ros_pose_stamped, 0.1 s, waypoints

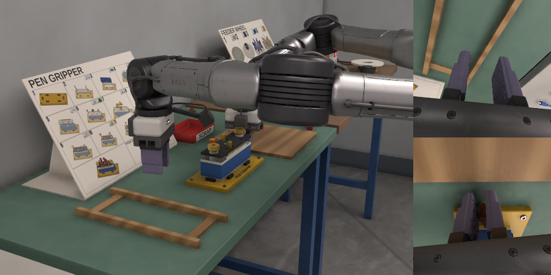R 517 -251 31, 0 0 -100, -99 14 0, 12. L 644 188 138, 0 0 -100, 5 100 0, 31. Base. Camera 379 1118 518, 16 -93 -32, -99 -17 0
right_pose: {position: {x: 0.5169, y: -0.2510, z: 0.0312}, orientation: {x: -0.657, y: 0.754, z: 0.001, w: 0.001}}
right_gripper: {position: 0.0124}
left_pose: {position: {x: 0.6441, y: 0.1875, z: 0.1383}, orientation: {x: -0.025, y: -1.000, z: -0.001, w: 0.000}}
left_gripper: {position: 0.0307}
base: {forward: 0.0000, left: 0.0000, turn_left: 0.000}

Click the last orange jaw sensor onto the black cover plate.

right_pose: {position: {x: 0.5171, y: -0.2512, z: 0.0665}, orientation: {x: -0.657, y: 0.754, z: 0.001, w: 0.001}}
right_gripper: {position: 0.0074}
left_pose: {position: {x: 0.6434, y: 0.1879, z: 0.1388}, orientation: {x: -0.025, y: -1.000, z: -0.001, w: 0.001}}
base: {forward: 0.0000, left: 0.0001, turn_left: 0.000}
